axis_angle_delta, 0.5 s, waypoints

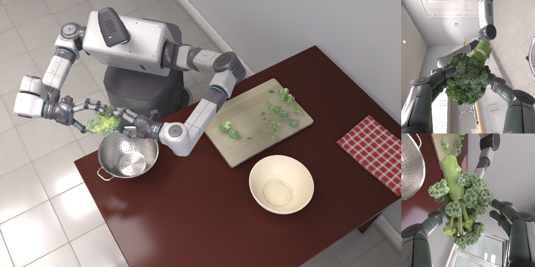R 702 105 390, -17 95 -24, -30 19 94, 78, tips 0 -47 146, 12 48 147, -12 48 147. L 679 153 370, -15 -98 -14, 12 12 -99, 57, tips 0 43 145, 12 -28 146, -12 -36 146. Camera 1453 614 1587, -54 -11 -83, -23 97 2

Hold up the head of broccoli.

right position: 0.0 0.0 0.0; gripper: 6.8; thumb: 0.0 0.3 0.0; index: 0.0 -0.8 0.0; middle: 0.0 -0.8 0.0
left position: 0.0 0.0 0.0; rotation: -0.91 -0.41 -0.05 0.1; gripper: 4.2; thumb: 0.0 -3.5 -0.9; index: 0.0 2.4 -0.8; middle: 0.0 2.6 -0.6
